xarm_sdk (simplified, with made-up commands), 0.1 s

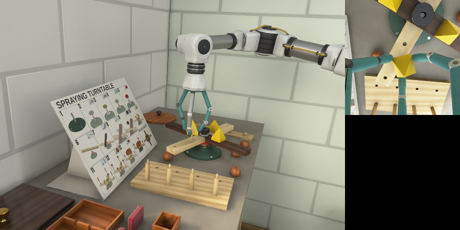R 594 -44 921, 0 0 -100, -93 36 0, 41, tips 0 -27 199, 24 13 199, -24 13 199. Base. Camera 324 855 1270, 34 -89 -30, -93 -37 5
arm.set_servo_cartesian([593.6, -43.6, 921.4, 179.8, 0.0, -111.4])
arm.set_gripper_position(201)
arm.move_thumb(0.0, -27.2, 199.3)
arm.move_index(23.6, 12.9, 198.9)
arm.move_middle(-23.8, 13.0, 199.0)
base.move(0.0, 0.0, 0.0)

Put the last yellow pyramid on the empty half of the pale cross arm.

arm.set_servo_cartesian([594.7, -54.6, 922.2, 179.7, 0.1, -124.4])
arm.set_gripper_position(130)
arm.move_thumb(0.0, -19.7, 197.2)
arm.move_index(15.2, 7.2, 196.8)
arm.move_middle(-14.8, 7.0, 196.2)
base.move(0.0, -0.1, 0.0)
